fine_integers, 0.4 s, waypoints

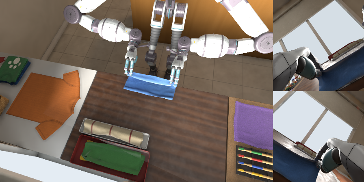R 544 -141 869, 71 0 -71, 71 1 71, 0, tips 21 54 151, 32 69 154, 6 66 152. L 541 141 862, 71 1 -70, -70 0 -71, 0, tips 21 -53 154, 33 -63 155, 6 -64 154. Base. Camera 1101 118 1812, -42 -17 -89, -26 96 -7
54412,-14138,86850,17542,17625,7229,0,2069,5391,15078,3184,6897,15428,574,6570,15218,54103,14119,86183,-17599,17488,-7281,0,2081,-5267,15353,3325,-6310,15520,573,-6365,15438,0,0,0

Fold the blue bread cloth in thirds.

56390,-14264,85893,19118,19238,5179,0,2456,7476,14187,2942,5065,14632,615,6114,15010,56048,14089,85345,-19186,19090,-5243,38,2466,-8340,14010,2799,-4208,14559,661,-5484,14989,-4,1,-1
